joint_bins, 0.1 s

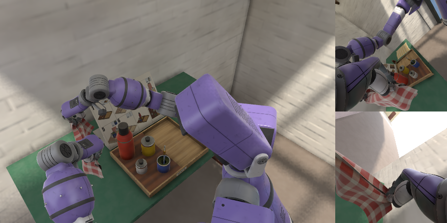R joints 98 17 -49 65 47 -79 -6, 674 -91 417, 25 -22 -94, 81 59 8, 0, tips 16 40 122, 22 47 124, 4 48 126, -13 47 122. L joints 99 31 -57 79 112 -83 -65, 512 38 418, 24 -22 -95, 35 93 -13, 0, tips 14 -37 123, 21 -48 125, 4 -46 125, -13 -47 122. Torso joints 506. Base. Camera 103 486 1154, 22 -69 -68, -95 -31 0

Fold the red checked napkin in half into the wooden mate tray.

128 128 128 128 128 128 128 0 128 128 128 128 128 128 128 128 128 128 128 128 128 128 128 128 128 128 128 1 128 128 128 128 128 128 128 128 128 128 128 128 128 116 117 128
